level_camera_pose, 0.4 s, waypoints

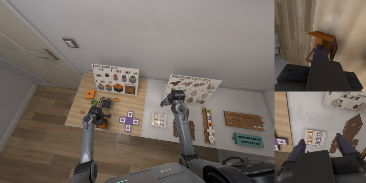R 247 787 198, 0 100 0, 98 0 20, 94. L -313 919 55, -5 94 -35, 13 35 93, 2. Base. Camera 989, 0 93 36, 100 0 0
R562697300500600500598500520094 L422730264495594465513535593002 B500500500

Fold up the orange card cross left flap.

R562697299500600500598500520094 L422736268497597478514523596002
